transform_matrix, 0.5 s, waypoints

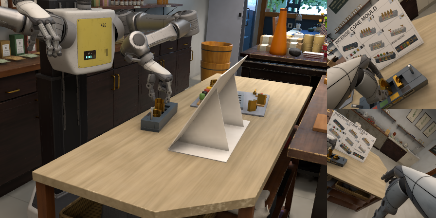R 398 -494 1139, 0 0 -100, 100 0 0, 104, tips 9 -10 133, 25 112 135, 6 113 135, -11 113 131. L 572 -107 931, 0 2 -100, -94 -33 0, 18, tips 15 -27 134, 17 -74 135, 7 -48 68, -11 -46 60. Base. Camera 1367 -1226 1337, -54 78 -31, 81 58 4
right matrix: 0.005 1.000 -0.002 0.398 1.000 -0.005 0.001 -0.494 0.001 -0.002 -1.000 1.139; gripper: 0.104; thumb: 0.009 -0.010 0.133; index: 0.025 0.112 0.135; middle: 0.006 0.113 0.135; ring: -0.011 0.113 0.131
left matrix: 0.329 -0.944 -0.002 0.572 -0.944 -0.329 0.020 -0.107 -0.019 -0.005 -1.000 0.931; gripper: 0.018; thumb: 0.015 -0.027 0.134; index: 0.017 -0.074 0.135; middle: 0.007 -0.048 0.068; ring: -0.011 -0.046 0.060
base: 0.000 0.000 0.000

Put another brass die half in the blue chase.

right matrix: 0.000 1.000 -0.001 0.398 1.000 0.000 -0.001 -0.494 -0.001 -0.001 -1.000 1.139; middle: 0.007 0.113 0.135
left matrix: 0.329 -0.944 -0.002 0.572 -0.944 -0.329 0.020 -0.107 -0.020 -0.005 -1.000 0.917; gripper: 0.002; thumb: 0.016 -0.047 0.129; index: 0.018 -0.056 0.130; ring: -0.011 -0.045 0.061
